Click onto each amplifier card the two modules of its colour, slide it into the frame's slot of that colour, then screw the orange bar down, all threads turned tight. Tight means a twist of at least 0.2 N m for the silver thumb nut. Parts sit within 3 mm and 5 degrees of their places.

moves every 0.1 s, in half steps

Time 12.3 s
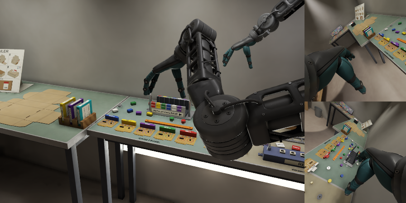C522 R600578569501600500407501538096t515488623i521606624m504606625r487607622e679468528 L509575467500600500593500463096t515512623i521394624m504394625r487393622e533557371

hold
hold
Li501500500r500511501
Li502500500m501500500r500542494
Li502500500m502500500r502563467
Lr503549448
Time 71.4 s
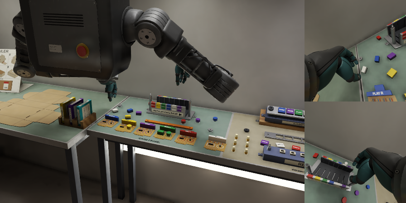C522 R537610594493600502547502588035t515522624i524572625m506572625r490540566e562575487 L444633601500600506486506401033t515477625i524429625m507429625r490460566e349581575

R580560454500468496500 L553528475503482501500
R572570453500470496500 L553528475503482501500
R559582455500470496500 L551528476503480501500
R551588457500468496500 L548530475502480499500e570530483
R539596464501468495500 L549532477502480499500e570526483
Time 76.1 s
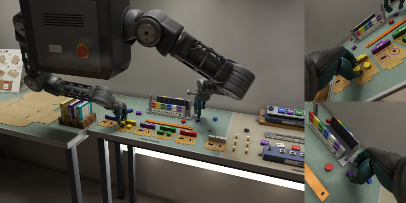C522 R559647579501600499503501600035t515522624i524572625m506572625r490540566e568567471 L460649561505599512463513408014t515468624i524439625m506439625r490457556e364594565

hold
hold
R500520500499498503500t500505500i500496500m500495500 L501504502498500501500
R501538502 L501510502498502501500
R500540500t500505500i500496500m500495500 L499512505t501481493
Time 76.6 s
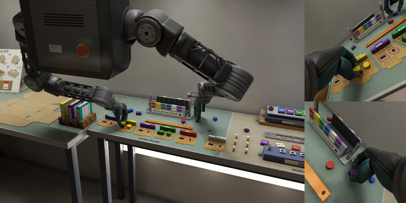C522 R559652578499600499502501600027t515526624i524568625m506567625r490540566e567568472 L460651561504599511462512408014t515468624i524439625m506439625r490457556e364594565

R501526502t500504500i500496500m500495500 L496512509
R500514500t500503500i500496500m501495500 L500512512
Rt500503500i500496500m501495500 L501510509
Rt500499500i500496500m500499500 L500508504
Ri500496500
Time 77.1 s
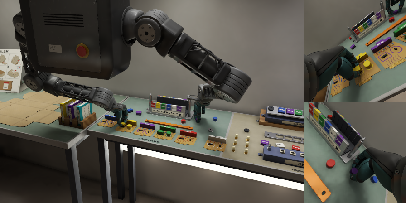C522 R559654579499600499502501600020t515528624i524563625m506563626r490540566e566570472 L460652563505599511462512408014t515467624i524439625m506439625r490457556e363594565

Ri500496500 L498506501
hold
Rt500508498m500496498r500500499
Rt501513497i499497499m500494498r500500497
Rt501510498m500496499
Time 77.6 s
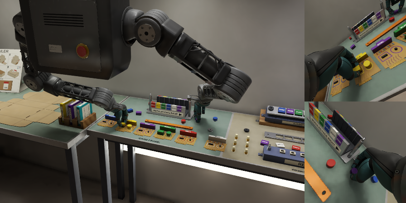C522 R559654578499600499502501600017t515529624i524561626m506562625r490540564e566570472 L460653563505599511462512408014t515467624i524439625m506439625r490457556e363594566

Rt501511497i499495498m500494498r500500497 Lt502473490i497514495m500514494
Rt501513496i499494497m500493497r500500497 Lt503470487i497516494m499516493
Rt501513497i499494498 L497508499t503469487
Rr500500497 L497512499i498516494
L495516499499500503500t503469486
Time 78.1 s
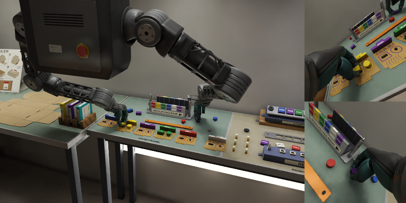C522 R559654579499600499502501600017t515529624i523561625m507561625r490540560e566570472 L460653564505599511462512408013t514467624i524439625m505439625r490457556e363594565

Rr500501497 L492522498498500504500
L489528497495500503500
L486534497495500503500e497498502
Rr500501499 L485534498496500505500t505469486i497515494m500516492
L486530497
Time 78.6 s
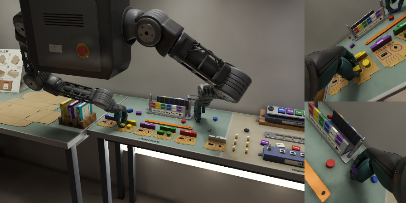C522 R559654579499600499502501600017t515529624i523561625m507561625r490542557e566570472 L459654563504599510461511408012t515467623i523439625m505439625r490457556e363593566

hold
Rr500501499
hold
L489526497t503476491i499512496m500512495
R499496498 L496516500t501492498i500504499m500504499
R498490497 L501506502t500501500i500499500m500499500
R490476487500496500500 L502502503t500503500i499497500m500497500
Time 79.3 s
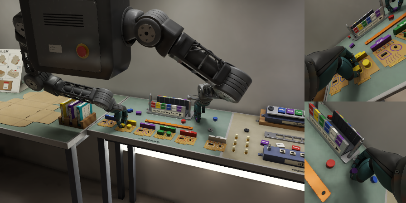C522 R559654578499600499502501600017t515529624i523561625m507561625r490543556e566570472 L459654563503600509462510408014t514468624i524437625m505438625r490457556e363593566

R479464473500490500500 L501498502t500504500i499495500m500495500
R458458451500482500500 L501480502t501509500i500492500m500490500r500502504
R439462434500476500500 L501460502i500493500m501490500r500501505
R422470426500472500500 L506456513499496498500t500505501i501497500m501494500r500501506
R415478430500470500500t502515496i499493498m499493497 L512466528500492500500m501500500r500501506e514494515
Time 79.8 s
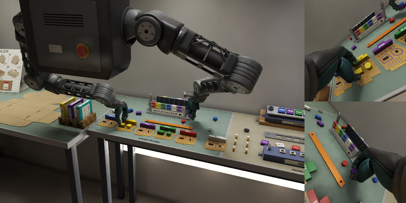C522 R547645566500600499486501599017t515529624i523561625m507561625r490543556e571557463 L460648564503600508462509408034t515477624i523428625m506427625r490458561e363593567

R409484436500470500500t502517495i499492498m499492497 L526474550500488500500e528494518
R405488443500470500500t502514496i499493498m499493497 L537478569500486500500m500502500r500501503e536494520
R399494449498470501500t501512496 L541486578500484500500e539496518
R395498454498470501500 L539492579500484500500e543498516
R393504460498470501500i499494498m500494498 L539496579500484500500e544498515
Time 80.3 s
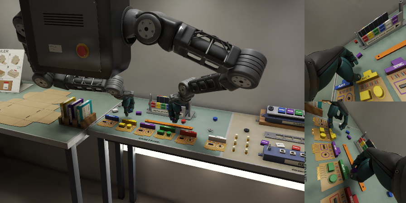C522 R523642552500600499461501592016t516530624i524561625m505561625r490543556e571553459 L468643581502600509474509404033t515477625i524429625m506429625r490460566e372592571

R391508468500470500500t500512497 L540498581500484500500e546496514
R391516480500470500500 L542504580500484500500e551494514
R396522486501472502500 L540510577502484499500e551494511
R417532494501474502500 L530518561502484499500
R444536497498478501500 L521522541502488499500
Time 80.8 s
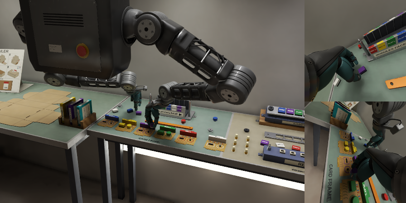C522 R497646547500600500440500580017t516530624i524561625m506561625r490543556e565567461 L478645600500600509488509401033t515477625i524429625m506429625r490460566e384591574

R474526500t500513496i499493497 L513516520500492500500
R491510501500496500500t500512497i499494498
hold
hold
hold
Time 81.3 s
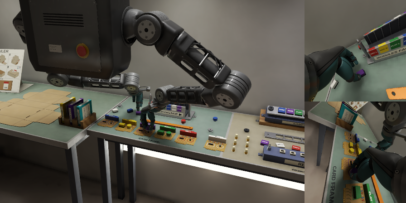C522 R494649547500600500435500576016t515530624i524561625m506561625r490543556e563571463 L479647602500600509491509401033t515477625i524429625m506429625r490460566e386591574

R502504503 L498520501t500494500i500504500m500504500
R501508506 L500538500
R501512509 L499542498t500494500i500504500m500504500
R499512510 L499528498501500497500t500495500i500504500m500504500
R499512510 Lt500495500i500504500m500504500
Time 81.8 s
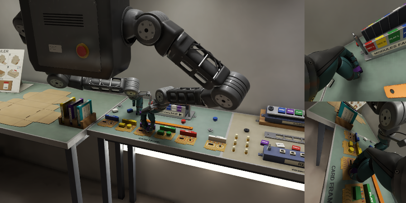C522 R494651548500600500435500576016t515530624i524561625m506561625r490543556e562572464 L479654602501600509491509401021t515470625i524434625m506434625r490460566e387592572

R499510505 L498504501t500495500i500504500m500505500
R499508503 Lt500497500i500505500m500505500
Rt500514496i498493498m500493497 Lt500496499i499501500m500501500
R500506500t501516495i498492497m500492496 Lt501488496i499504499m500503498r500500498
Rt501518494i498491497m500491496 Lt502480493i498507497m500507496r500500497
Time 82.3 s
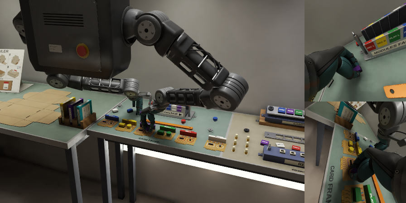C522 R494652549500600500435500576016t515530624i523560625m506561625r490543556e562573465 L479654602501600510491510401015t515467625i524437626m506437626r490460565e387592572

Lt502480493i499509497m500509496r500500497
Ri499492497m500492497 Lt502480493i499511497m500510496r500500497
Lm499510496r500500497
Rt502527490i498488495m500488494 Li498510497r500500497
Rt502529488i498486494m500486493 Lr500499497
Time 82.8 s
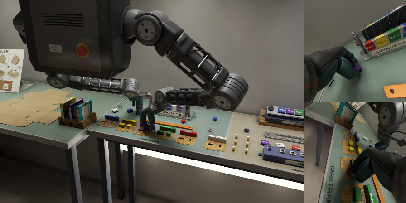C522 R494653549500600500435500576015t516530624i524560625m506561625r490543556e562573465 L479654602501600510491510401014t515466624i524437626m506437625r490460560e387592572

R502508499t502530488i498485495m499485494
R502510499m499485494
R502514496 Lr500499498
R503520493m500485493
R504526491
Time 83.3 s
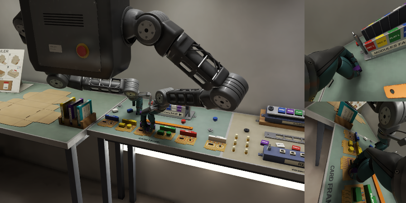C522 R494653549500600500435500576014t516530624i525559625m506561625r490543556e562573465 L479654602501600510491510401014t515466624i523437625m506437625r490458557e387592572

R504530488 Lr500499499
R506530487497500499500t503531487
R504526488
hold
hold
